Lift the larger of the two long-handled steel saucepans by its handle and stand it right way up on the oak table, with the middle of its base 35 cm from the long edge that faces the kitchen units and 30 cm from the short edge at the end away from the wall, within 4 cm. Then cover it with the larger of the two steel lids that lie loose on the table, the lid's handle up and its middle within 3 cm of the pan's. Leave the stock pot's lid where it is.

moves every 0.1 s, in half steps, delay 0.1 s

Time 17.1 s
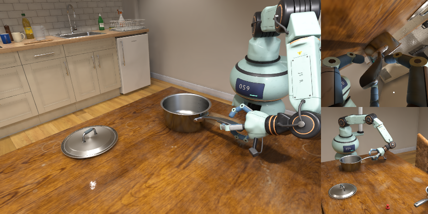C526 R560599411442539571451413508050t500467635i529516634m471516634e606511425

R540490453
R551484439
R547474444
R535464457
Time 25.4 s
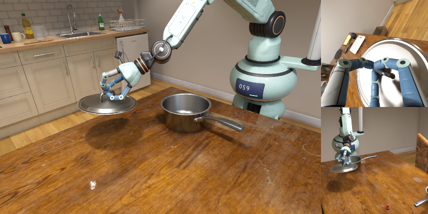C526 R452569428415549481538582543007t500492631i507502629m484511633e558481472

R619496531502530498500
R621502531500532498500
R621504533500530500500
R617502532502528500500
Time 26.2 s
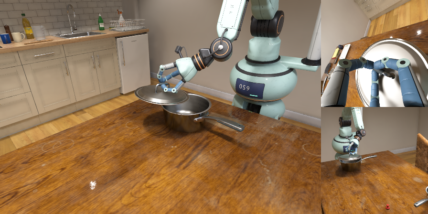C526 R503569442414550514552582526007t500492631i507502629m484511633e581461465

R592504527
R575506521500504498500t500513490m522483477
R552506516
R532504510
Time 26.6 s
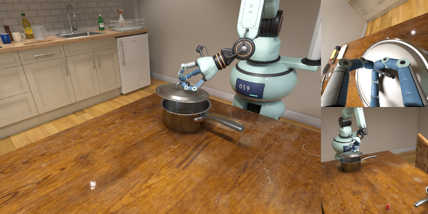C526 R521569447415550517553582524007t500492631i507502629m484511633e590457463

R515502506502502500500
R504500501
hold
hold
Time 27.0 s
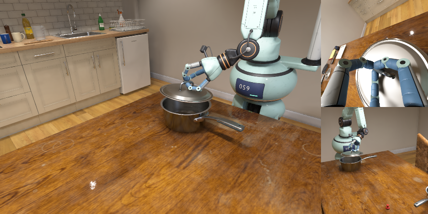C526 R524570448415550518553581524007t500492631i507502629m484511633e591456463

R501512506501500496500
R500526512503500492500
R498534514503500490500
R496536515503500490500
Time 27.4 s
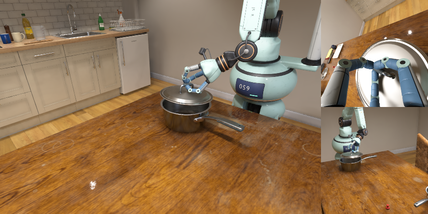C526 R524574450417553519556579525007t500492631i507502629m484511633e590458462

R497534510503500494500t499512490m523483476
R501530504501500496500
R500524502
R500518502
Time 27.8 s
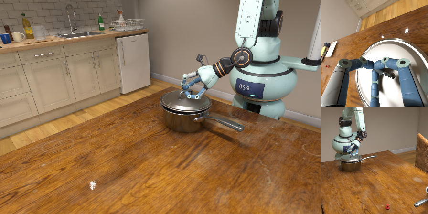C526 R523582452420556520560576526007t500492631i507502629m484511633e586462459

R500512502
R502508500
R502504500
hold
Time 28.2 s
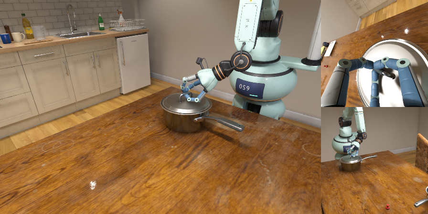C526 R524584452420556520560576526007t500491631i507502629m484511633e585464458

R500500500
hold
R500502500t500509494i488495490m519486483
Rt500503498i496498497m507495495
Rt500499500i501501500m499500500
Rt500497500i503502500m497502500
Rt500495500i505503500m496503500
Rt500485502i513509502m489506499
Ri513510503m493503500
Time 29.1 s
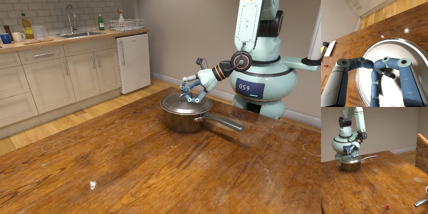C526 R524584452420556520560576526013t500488631i510503629m482512633e585464458

Rt500491501i509507503m499500500
Rm503498500
hold
Rt500497500i503502500m499500500
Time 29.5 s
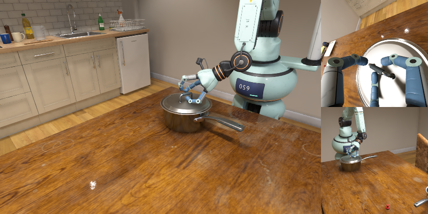C526 R524584452420556520560576526035t500475633i522512632m478514633e585464458

R502496500
R506494499t500495500i504503500m495502500
R514490498
R522484495t500496500i504503501m496502501
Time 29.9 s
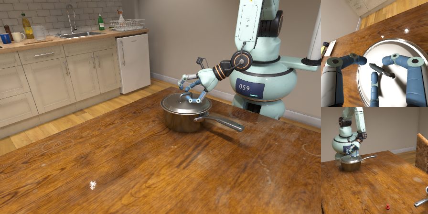C526 R524584452420556520560576526040t500472633i525514632m476514633e585464458

R531474492t500496502i504502502m496502502
R537460489t500496503i505503505m495503505
R539434491t500496504
R537412493t500497504i504503506m496503506
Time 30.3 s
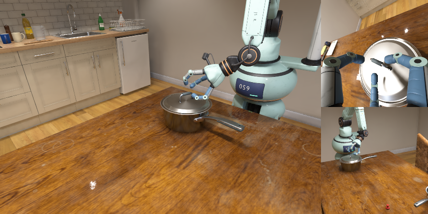C526 R530578450420556519560576526051t500467635i529517635m471517635e591459460

R530398494t500495506i503502505m497502505
R520396496i503502504m497502504
R512410497t500496504i502501503m498501503
R506434499
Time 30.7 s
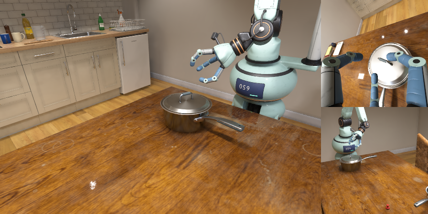C526 R537557449420556519560576526063t500461641i534520641m466520642e603444474

R502464500
hold
hold
hold
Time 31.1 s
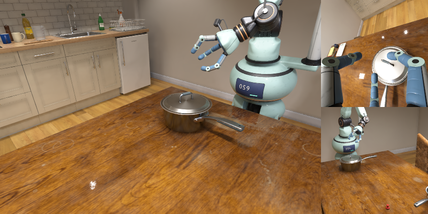C526 R538548449420556519560576526066t500459643i536521643m464521643e607440481

hold
hold
hold
hold
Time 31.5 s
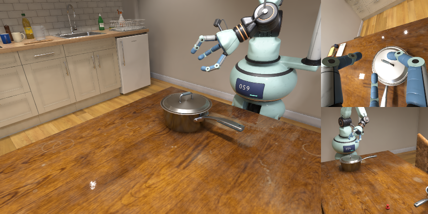C526 R538548449420556519560576526066t500459643i536521643m464521643e607440481

hold
hold
hold
hold
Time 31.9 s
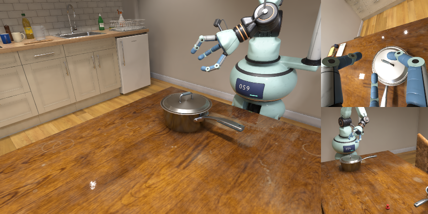C526 R538548449420556520560576526066t500459643i536521643m464521643e607440481

done
